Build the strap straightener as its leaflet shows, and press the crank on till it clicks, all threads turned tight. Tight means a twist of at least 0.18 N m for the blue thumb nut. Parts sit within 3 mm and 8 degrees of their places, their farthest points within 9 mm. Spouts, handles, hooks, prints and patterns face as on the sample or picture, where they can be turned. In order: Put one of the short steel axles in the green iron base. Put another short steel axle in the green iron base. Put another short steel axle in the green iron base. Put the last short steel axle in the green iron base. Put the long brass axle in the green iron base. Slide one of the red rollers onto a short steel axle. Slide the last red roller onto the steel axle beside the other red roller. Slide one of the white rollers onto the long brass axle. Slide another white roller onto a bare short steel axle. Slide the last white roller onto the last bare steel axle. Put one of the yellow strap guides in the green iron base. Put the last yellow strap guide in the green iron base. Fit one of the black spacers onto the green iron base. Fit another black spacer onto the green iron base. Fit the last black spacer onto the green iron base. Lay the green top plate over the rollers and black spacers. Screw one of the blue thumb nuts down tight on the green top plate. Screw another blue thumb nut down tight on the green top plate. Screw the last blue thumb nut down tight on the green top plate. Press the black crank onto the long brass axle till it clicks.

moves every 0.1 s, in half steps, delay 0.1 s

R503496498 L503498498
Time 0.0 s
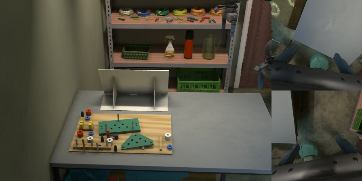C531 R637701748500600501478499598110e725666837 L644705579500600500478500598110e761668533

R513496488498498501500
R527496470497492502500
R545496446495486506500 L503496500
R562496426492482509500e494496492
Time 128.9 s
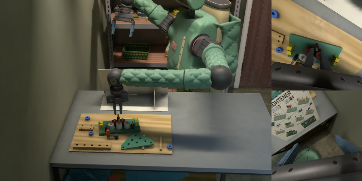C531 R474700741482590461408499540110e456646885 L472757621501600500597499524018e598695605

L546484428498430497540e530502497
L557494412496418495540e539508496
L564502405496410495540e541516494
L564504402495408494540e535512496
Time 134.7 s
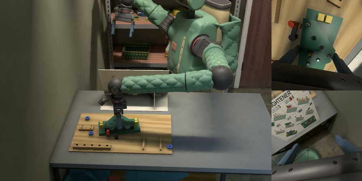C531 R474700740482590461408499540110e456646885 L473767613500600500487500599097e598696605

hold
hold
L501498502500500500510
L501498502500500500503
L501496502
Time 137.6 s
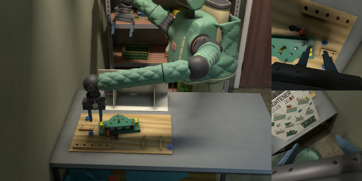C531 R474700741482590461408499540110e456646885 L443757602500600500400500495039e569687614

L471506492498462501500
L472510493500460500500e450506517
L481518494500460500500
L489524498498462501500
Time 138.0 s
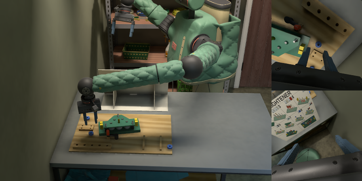C531 R474700741482590461408499540110e456646885 L438760600500600501404501471039e564687615

L497532500498468501500
L501534502500474500500
L501534502
L501526502
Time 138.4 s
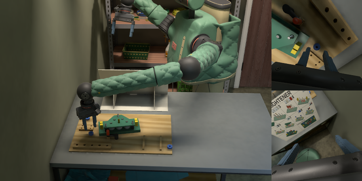C531 R474700741482590461408499540110e456645885 L437768600500600500413500451039e561690615

L502516503
L502506503
hold
hold
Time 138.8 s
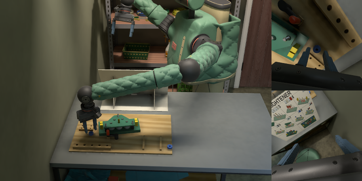C531 R474700741482590461408499540110e456646885 L437771600500600500413500451039e561691615

L501510502e478508507
L501520502
L501520502
L502514503
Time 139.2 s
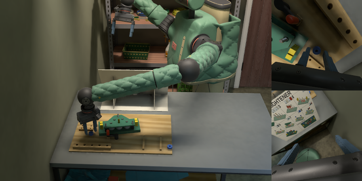C531 R474700741482590461408499540110e456646885 L437774600500600500413500451039e561692615

L502508503
L501502502
L501498502
hold
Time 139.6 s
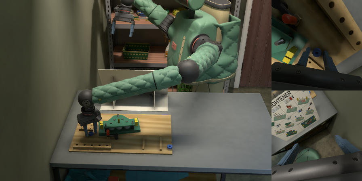C531 R474700741482590461408499540110e456646885 L437776600500600500413500451039e561692615

L501496502500500500482
hold
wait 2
L501492504
L502474503498496501500
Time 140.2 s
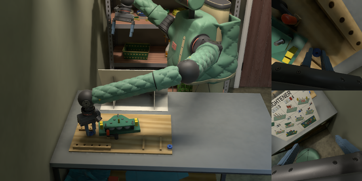C531 R474700741482590461408499540110e456646885 L437776600500600501413500451025e560693615

L508452504498492501500
L529432506500484500500e521490494
L554422509502480499500e544494485
L572418509500478500500e561490482
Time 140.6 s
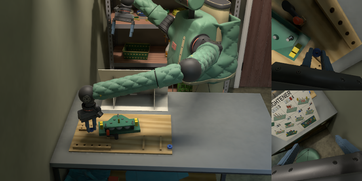C531 R474700741482590461408499540110e456645885 L440768600500600500416500446025e564690614

L577426510500478500500e564484485
L564448509500480500500
L546478508500486497500
L524506505500492497500
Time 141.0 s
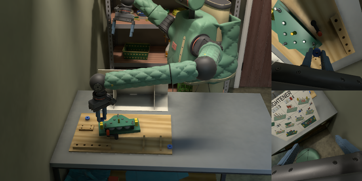C531 R474700741482590461408499540110e456646885 L454754601499600500425499433025e580686610

L508516504500494500500
L502516503500496500500
L501506502500498500500
hold
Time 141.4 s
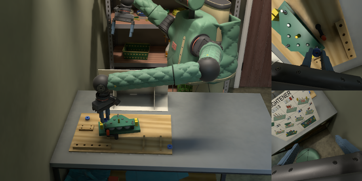C531 R474700741482590461408499540110e456646885 L457757602500600500429500430025e583687609

L502496503
hold
hold
L501502502
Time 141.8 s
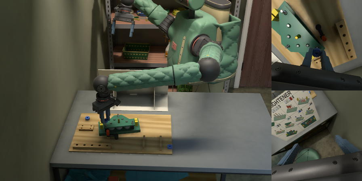C531 R474700741482590461408499540110e456646885 L457758602500600500429500430025e583687609

L501508502
L501514502
L501516502
L501510502
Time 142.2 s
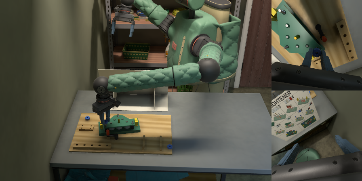C531 R474700741482590461408499540110e456646885 L457760602500600500429500430025e583689609

L501504502
L501502504
L501506504500502500500e482502503
L501504502500522500500e484506502
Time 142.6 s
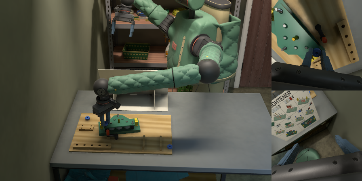C531 R474700741482590461408499540110e456646885 L457762602500600500429500430025e582689609

L501500502500548500500
L501498502500580500500e487516500
L500498503500604500500
L500498503498614501500e486518498
